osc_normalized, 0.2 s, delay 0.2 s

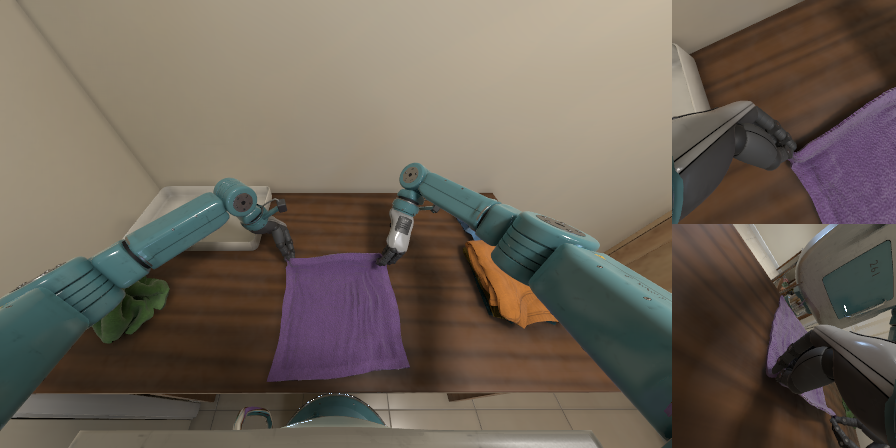R 481 -131 834, -3 30 -95, -96 24 11, 0, tips 12 47 122, 22 51 124, 3 56 125. L 488 128 833, -53 -35 -77, -83 0 56, 0, tips 14 -45 122, 22 -52 125, 4 -49 122. Base. Head 0 49. Camera 149 0 1353, 66 0 -75, 0 -100 0

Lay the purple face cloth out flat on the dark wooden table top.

[-0.001, 0.002, -0.008, 0.000, 0.000, 0.000, 1.00, 0.000, 0.000, 0.000, 0.000, 0.000, 0.000, 0.000, 0.000, 0.000, -0.002, -0.004, -0.004, 0.000, 0.000, 0.000, 1.00, 0.000, 0.000, 0.000, 0.000, 0.000, 0.000, 0.000, 0.000, 0.000, 0.000, 0.000, 0.000, 0.000, 0.000]
